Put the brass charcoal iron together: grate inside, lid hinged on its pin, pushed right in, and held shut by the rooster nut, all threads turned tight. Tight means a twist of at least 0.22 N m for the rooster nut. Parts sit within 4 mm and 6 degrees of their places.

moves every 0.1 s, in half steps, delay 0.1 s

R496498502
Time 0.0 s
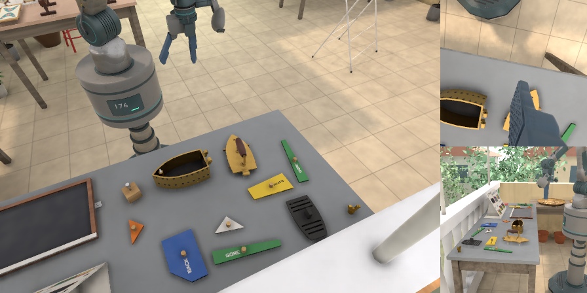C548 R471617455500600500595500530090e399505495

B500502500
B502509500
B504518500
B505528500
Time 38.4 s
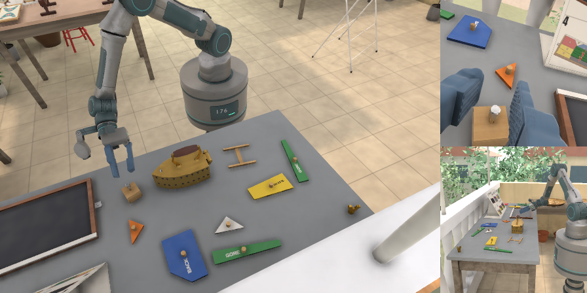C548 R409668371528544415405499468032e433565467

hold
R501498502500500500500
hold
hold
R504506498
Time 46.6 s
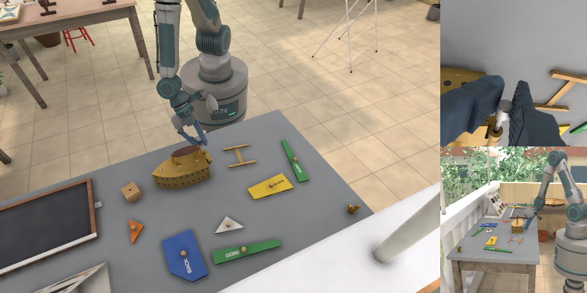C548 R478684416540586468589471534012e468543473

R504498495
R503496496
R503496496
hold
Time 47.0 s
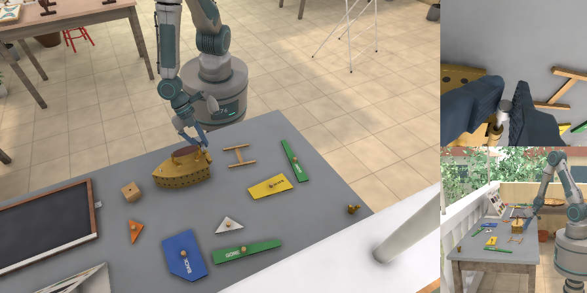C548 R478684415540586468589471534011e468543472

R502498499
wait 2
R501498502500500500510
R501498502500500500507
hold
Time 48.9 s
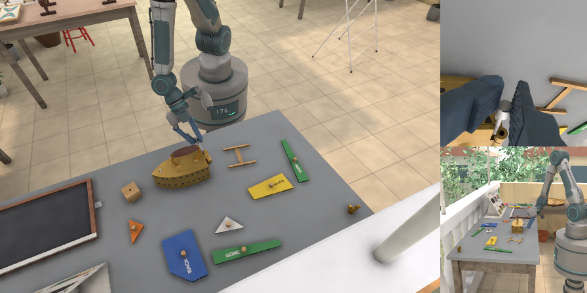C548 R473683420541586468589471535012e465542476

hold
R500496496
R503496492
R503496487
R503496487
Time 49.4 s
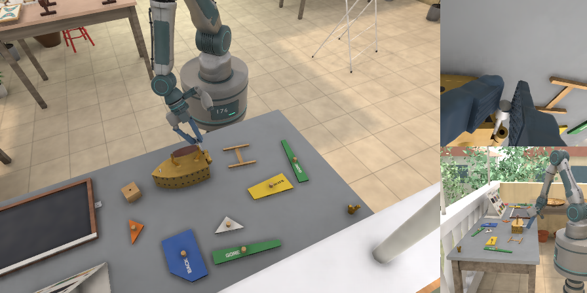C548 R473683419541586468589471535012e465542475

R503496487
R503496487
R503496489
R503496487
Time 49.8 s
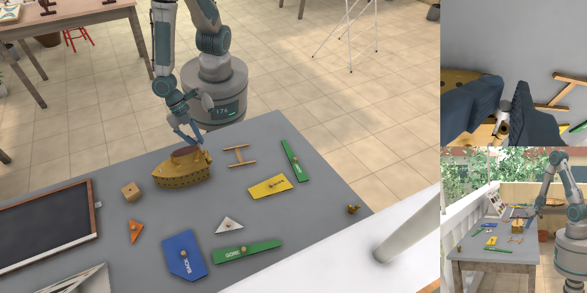C548 R474683417541586468589471535012e466543474

R503496487
R501498502500500500500
R499498503
hold
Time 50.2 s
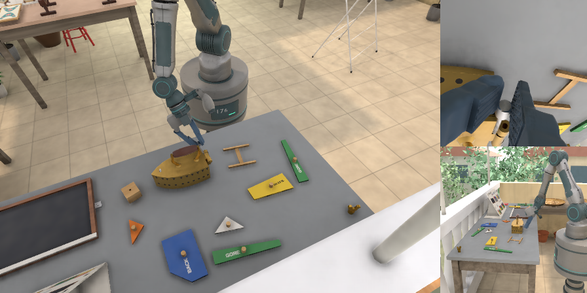C548 R474683416541586469589470535012e466543474

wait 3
R498498501
R499496498501504502500
R501496493
R501496488
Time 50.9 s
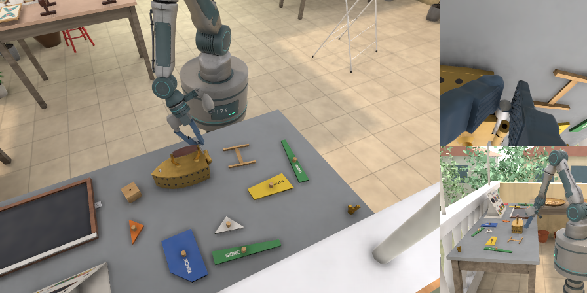C548 R474683416541586469589470535012e466543474

R499498503500500500500
R497498504
hold
hold
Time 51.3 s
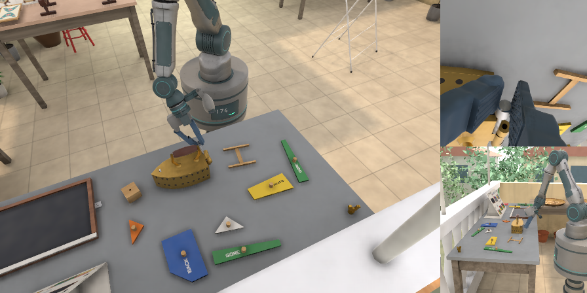C548 R474683416541586469589470534012e467543474

R498498501498502501500
hold
R499498498
R499496494
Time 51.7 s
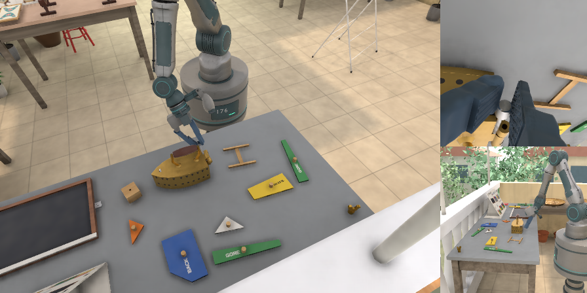C548 R474683416541586469589471535012e466543474

R502496490
R501498502500500500500
R497498504
hold
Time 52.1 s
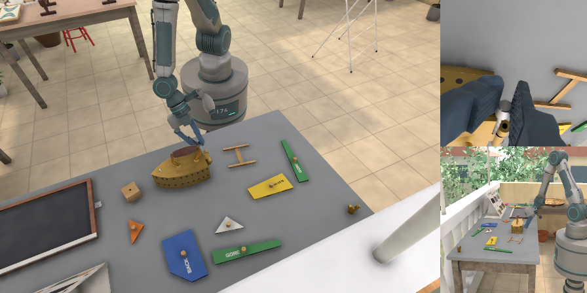C548 R474683416540586469589471534012e467543474

hold
hold
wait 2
R498496496498504501500
R501496493
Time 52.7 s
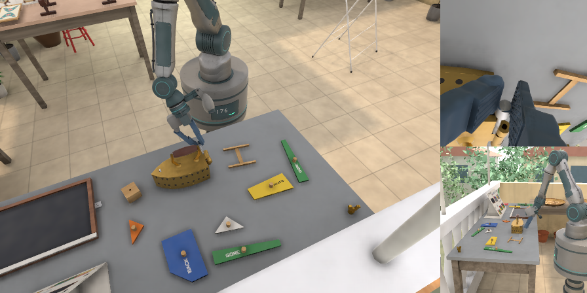C548 R474683416541586469589470535012e466543474

R501496488
R499498503500500500500
R497498504
hold
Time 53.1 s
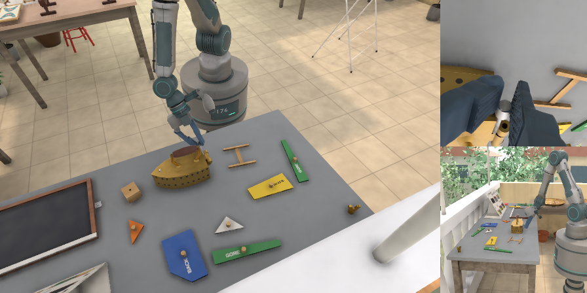C548 R474683416541586469589470534012e467543474

hold
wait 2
R494494510
R492494520
R494494528
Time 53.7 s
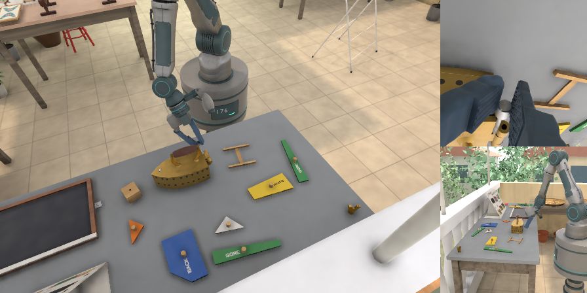C548 R474683417541586469589470535012e466543474

R500498531
R510504524501502502500
R514508513
R512506505
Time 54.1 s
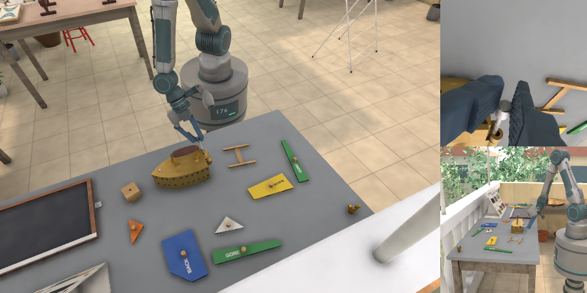C548 R474683422540586468590471533012e466541477

hold
hold
hold
R504496498497502499500
R503494494495502498500
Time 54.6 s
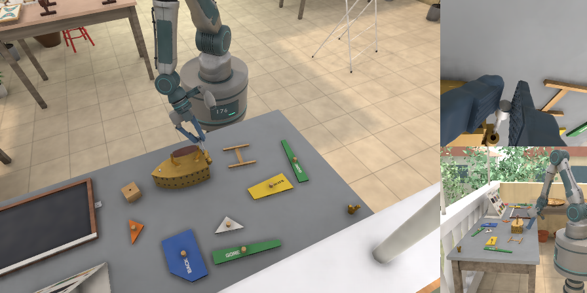C548 R475684422540586468590471534012e467542476

R505494493
R504496491
R506498490
R506498490
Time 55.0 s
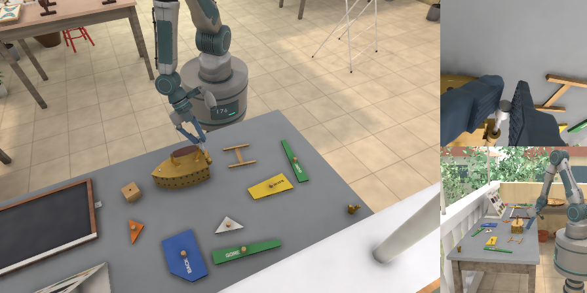C548 R476683419540585466590471533012e467542476

R505498493
R505498493
R505498493
R504496491
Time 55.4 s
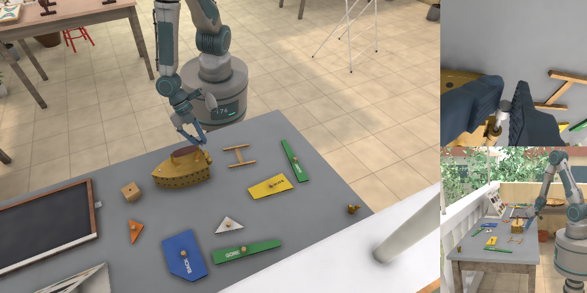C548 R477683417540585466590471533012e467542475

R503496494
R504498495
R504498495
R503498496
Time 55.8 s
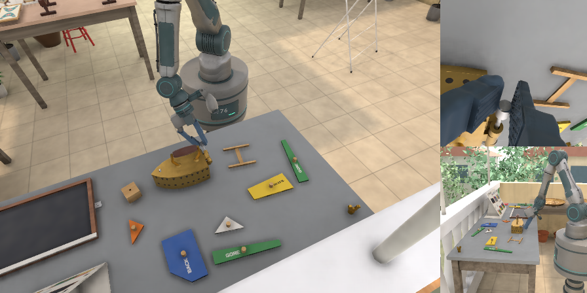C548 R477683416540585466590471533012e468542474

R502498499
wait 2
R501498502500500500510
R501498502500500500507
hold
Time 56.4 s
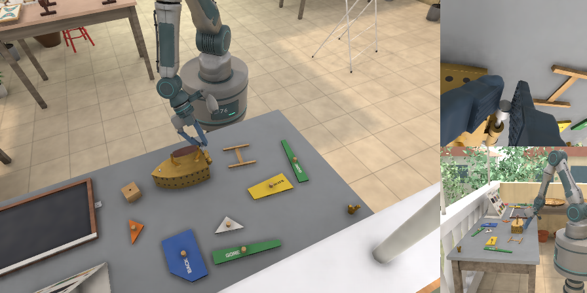C548 R478683415540585466590471534012e468543473

hold
hold
hold
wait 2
R500494513
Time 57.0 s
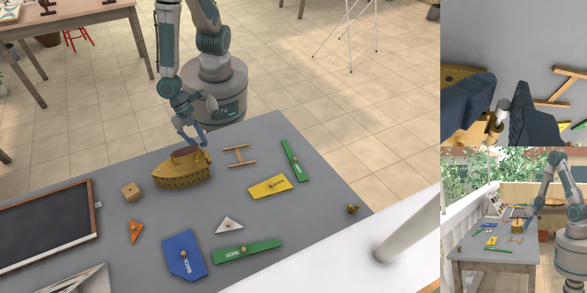C548 R478684415540585466589471534019e468543473

R497494524
R486494530
R479496524
R477498512
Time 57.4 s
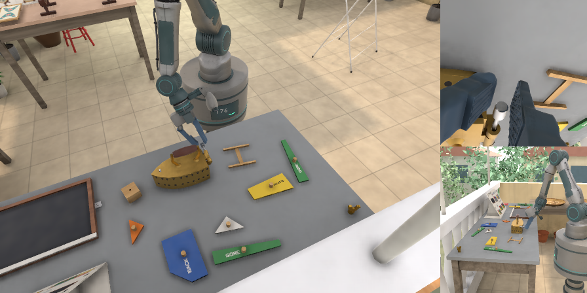C548 R476683418540585466590471534019e467542475

R483500502
R490500498
hold
hold
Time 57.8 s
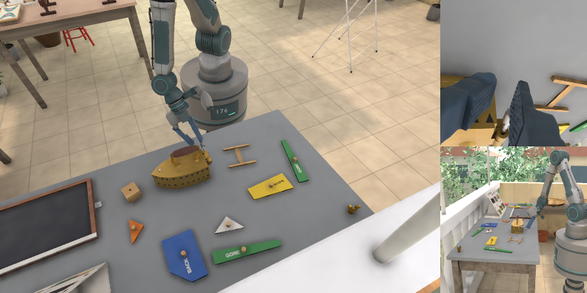C548 R472683420541585466589471534019e465542476

R501498502500502500481
hold
R502498504500500500500
hold
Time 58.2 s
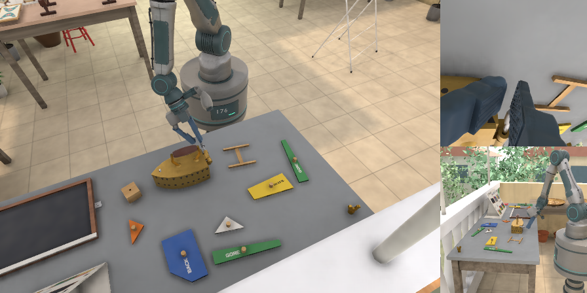C548 R472683419540585466590470533000e465542476

R501496502
hold
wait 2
R503498501
R504498495
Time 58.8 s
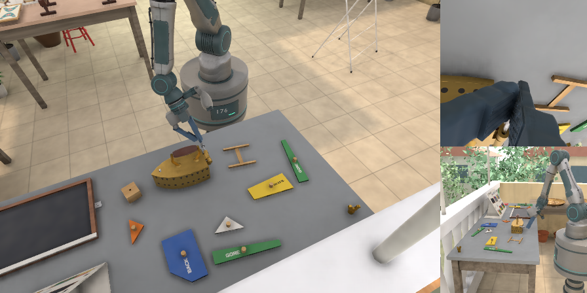C548 R472683420540585466590471533000e465542476

R505498493
R506496490
R505496493
R505496493
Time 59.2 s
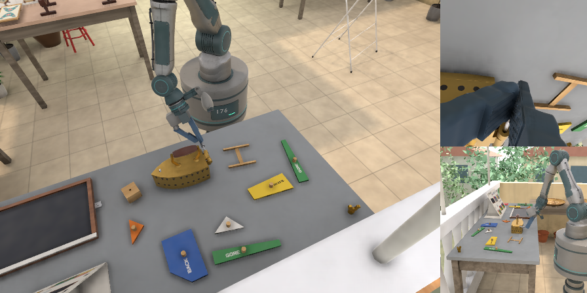C548 R473683418540585466590471533000e466542475

R504498491
R506498490
R506496490
R504496491
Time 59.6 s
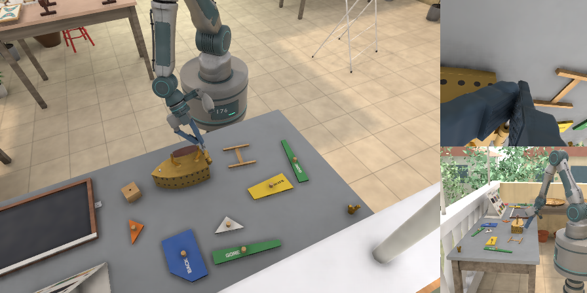C548 R474683416540585466590470533000e466543474

R504496491
R505498493
R505496493
R505496493
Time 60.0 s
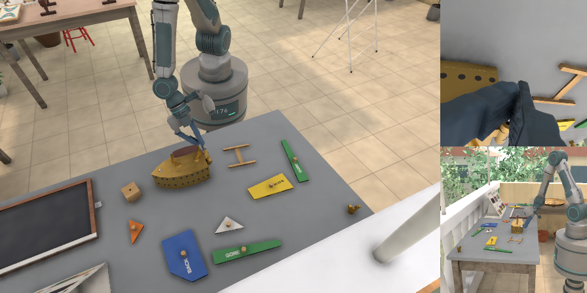C548 R475683413540585466590470533000e467543473

R503496494
R504498495
R504496495
R504496495
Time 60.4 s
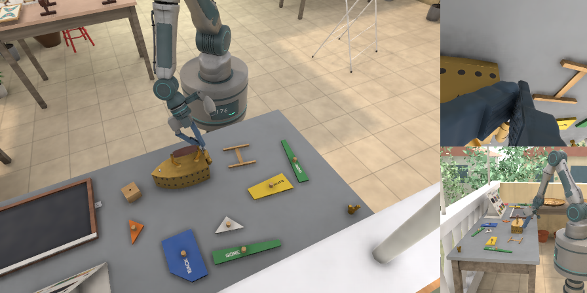C548 R475683412541585466590470533000e467543473

R504496495
R503498496
R503498496
R501498502
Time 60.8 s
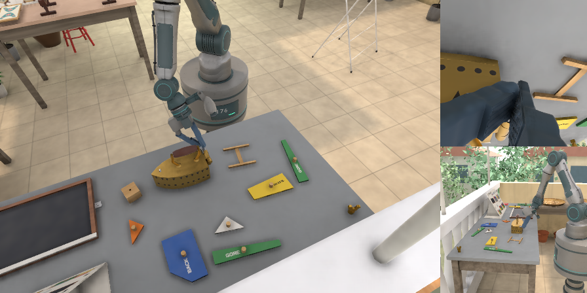C548 R476682411540585467590470533000e468543472

hold
hold
hold
hold
hold
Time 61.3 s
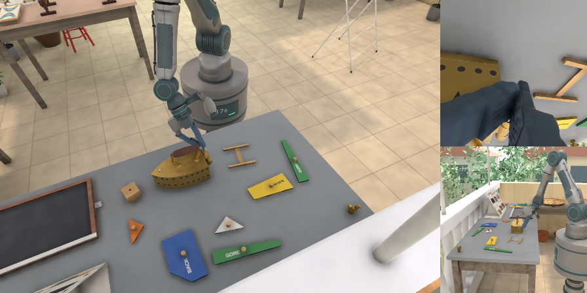C548 R476682411541585466590470533000e468543472

R498492510
R496486518
R491470530
R490450532498500501500
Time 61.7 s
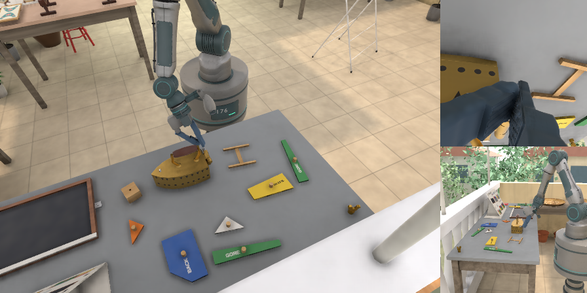C548 R475681413541585466590470533000e468542474

R499420521499498503500
R517398502497494504500
R544390481496488509500
R568398467493484513535
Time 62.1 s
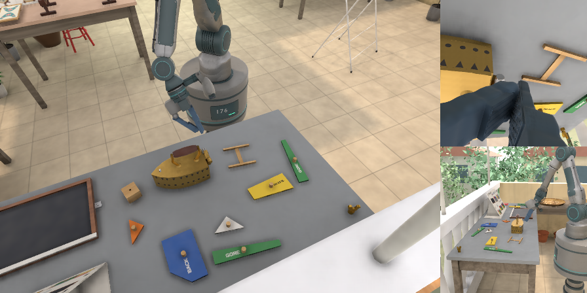C548 R476664416540585466589473536000e473535488

R590414456493478517500
R600432450491474518500
R610448447490472519500
R616460446490470519500
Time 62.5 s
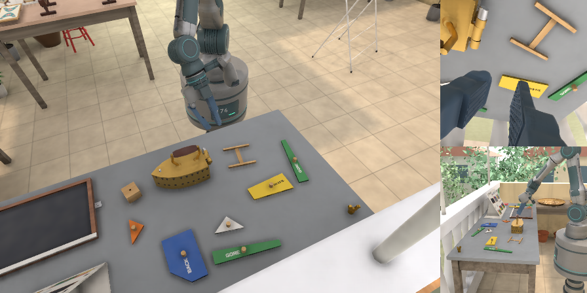C548 R495648406533588467585487551035e485530499

R620472445490470521500
R621480442490468521500
R621486442490468521500
R622490444492468520500
